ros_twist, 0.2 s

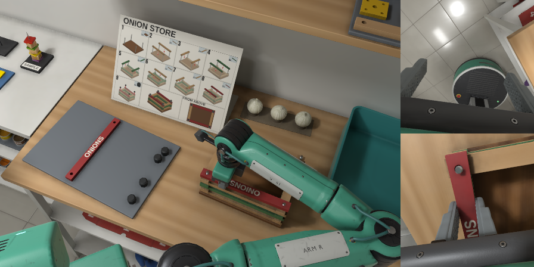R 322 -471 115, 2 2 -100, 66 -75 0, 23. L 646 251 211, 0 0 -100, 0 -100 0, 110. Base. Camera -114 -180 1060, 52 -25 -81, -40 -91 2

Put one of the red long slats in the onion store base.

right_twist: {linear: {x: 0.001, y: -0.001, z: -0.002}, angular: {x: 0.02, y: 0.01, z: 0.00}}
right_gripper: {position: 0.034}
left_twist: {linear: {x: 0.000, y: 0.000, z: 0.000}, angular: {x: 0.00, y: 0.00, z: 0.00}}
left_gripper: {position: 0.110}
cmd_vel: {linear: {x: 0.000, y: 0.000}, angular: {z: 0.00}}
